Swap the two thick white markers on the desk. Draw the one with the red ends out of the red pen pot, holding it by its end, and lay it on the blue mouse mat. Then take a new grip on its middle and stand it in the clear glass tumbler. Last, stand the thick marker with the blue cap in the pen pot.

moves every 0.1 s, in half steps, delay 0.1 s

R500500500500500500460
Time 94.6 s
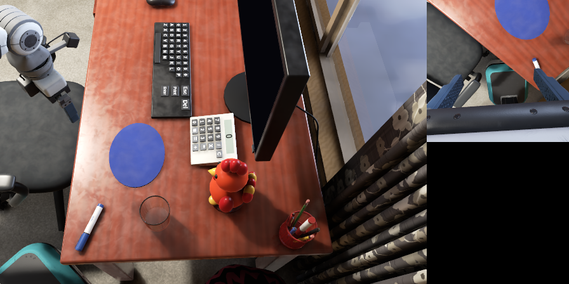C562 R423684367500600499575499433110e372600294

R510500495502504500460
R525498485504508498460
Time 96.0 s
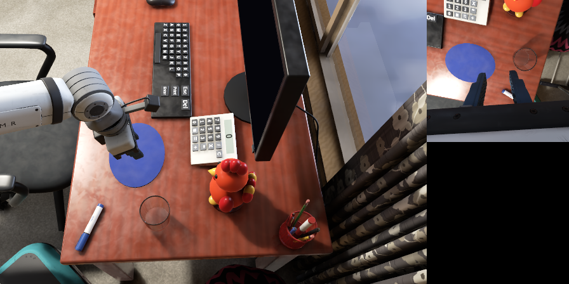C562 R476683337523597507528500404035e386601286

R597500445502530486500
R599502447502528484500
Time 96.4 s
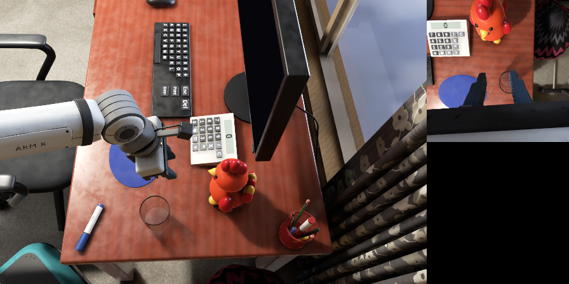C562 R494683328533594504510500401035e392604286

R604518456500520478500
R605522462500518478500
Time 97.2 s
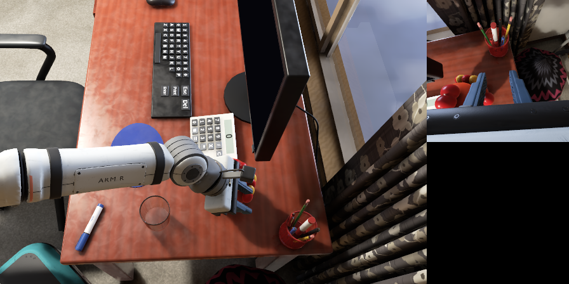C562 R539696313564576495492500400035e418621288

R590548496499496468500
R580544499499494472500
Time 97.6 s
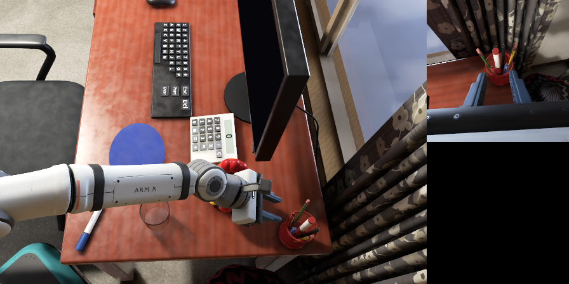C562 R554704312577564496494500400035e426630289

R527518507499496488500
hold
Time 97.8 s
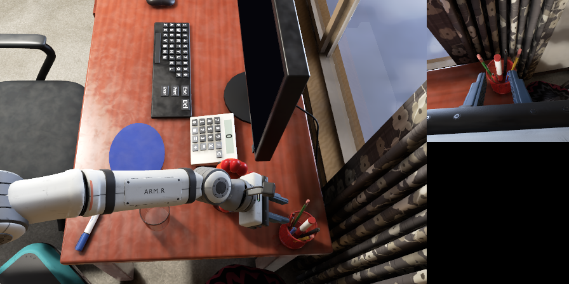C562 R559708313580559497496500400035e430635290

hold
hold
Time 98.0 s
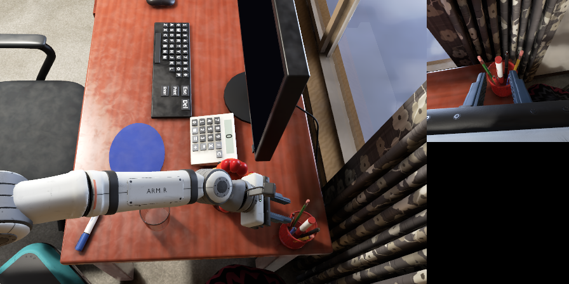C562 R559707313581559497496500400035e430635290

hold
R514514498500500500488
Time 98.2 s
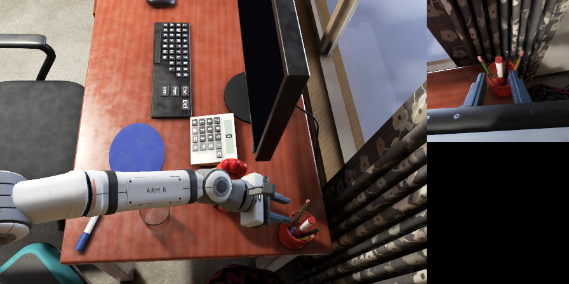C562 R559708313581559497496500400035e430635290

R526526497500500498500
R536536496500502498500
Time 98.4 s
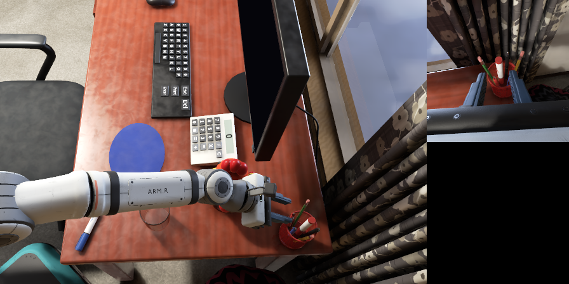C562 R562710313581558497496500400035e432638290

R538532498
R540530498500500498500
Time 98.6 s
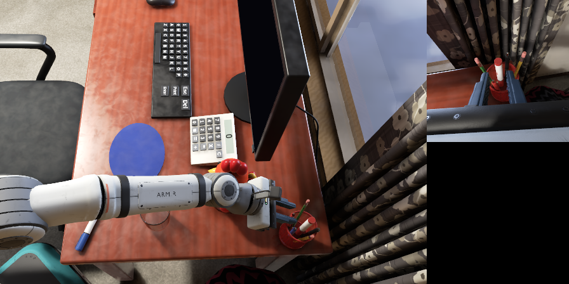C562 R565713313581558497496500400023e434641290

R540528498
R536524498
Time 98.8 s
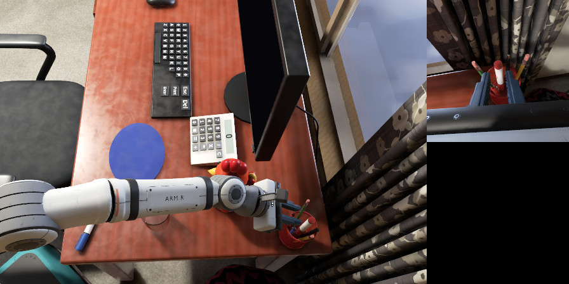C562 R570717313582558497496500400023e438649291

R532520499
R530520497
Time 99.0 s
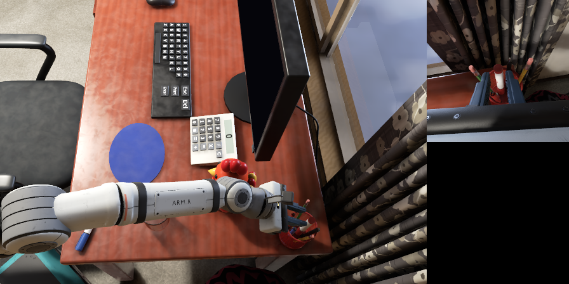C562 R572719313582558497496500400023e440651291

R526518499
R522514500
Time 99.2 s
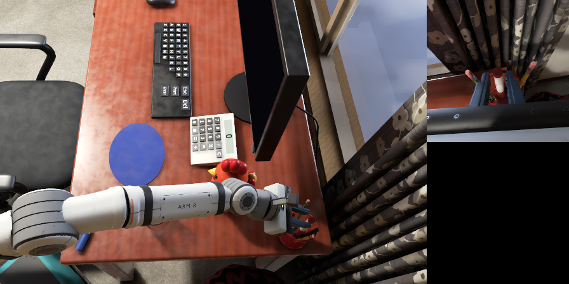C562 R575721312582558497496500400023e442656291

R518512500
R512508499
